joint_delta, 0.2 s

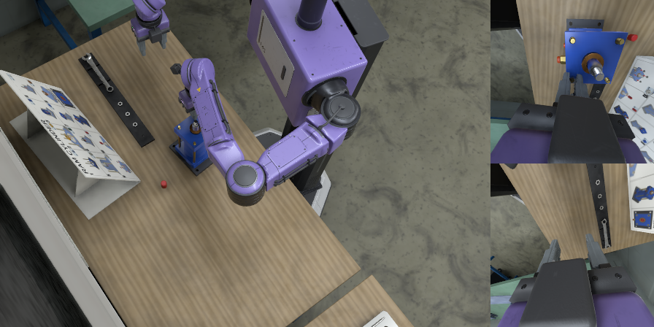R joints 105 66 83 127 -45 -112 4, 401 -220 262, 0 0 -100, 100 6 0, 52. L joints 85 20 87 116 -63 -107 -129, 342 -18 172, 0 0 -100, 98 17 0, 12. Torso joints 827. Base. Camera 667 755 1688, -24 -34 -91, -91 40 9

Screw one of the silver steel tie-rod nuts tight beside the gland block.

L500500499501500500501515 B500500500
